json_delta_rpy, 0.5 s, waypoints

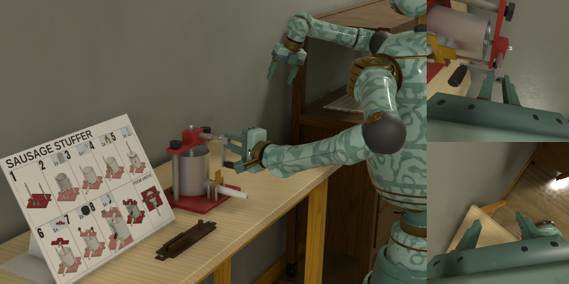R 651 -94 208, 32 11 -94, -43 -87 -25, 71. L 332 480 177, 100 -8 0, 0 0 100, 19. Base. Camera -857 1684 727, 69 -66 -31, -69 -72 0

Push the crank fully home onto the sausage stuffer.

{"right": {"position": {"x": 0.1, "y": 0.0, "z": -0.1}}, "left": {"position": {"x": 12.5, "y": 3.2, "z": 0.1}, "rotation": {"roll": 0.1, "pitch": 0.0, "yaw": 0.0}, "grip": 0.01}, "base": {"forward": 0.0, "left": -0.1, "turn_left": 0.0}}
